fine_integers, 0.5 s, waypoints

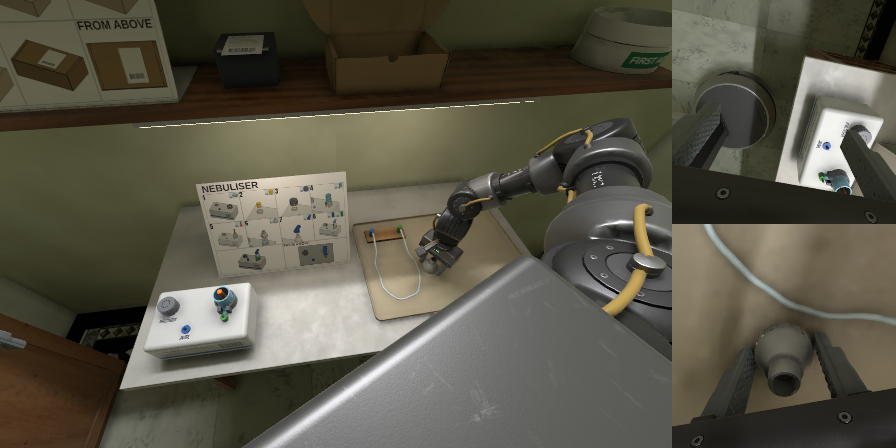R 335 -527 20, 0 1 -100, 98 17 1, 54. L 418 354 322, 0 0 -100, 91 -43 0, 110. Base. Head -31 50. Camera 116 -40 750, 55 -33 -77, -51 -86 0
33524,-52717,1958,-20183,-24045,-138,5417,41807,35430,32174,26482,16821,-34,11000,0,0,0,-5397,8741

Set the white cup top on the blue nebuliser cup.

33527,-52721,3744,-20192,-24053,-2,3959,41795,35426,32181,26482,16821,-31,11000,2,-1,-4,-5393,8743
